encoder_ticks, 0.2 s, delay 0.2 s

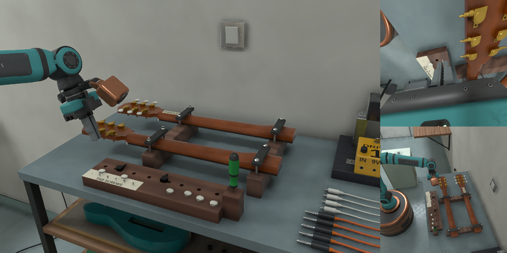R joints 13 1 98 -19 77 84, 653 -212 111, -1 -32 -95, 100 -5 1, 3. Base. Camera -72 -845 555, 83 37 -42, 39 -92 -4
2199,2064,3168,1831,2923,2999,3,0,0,2048

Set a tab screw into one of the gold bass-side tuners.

2147,2136,3057,1829,2965,3039,0,0,0,2048
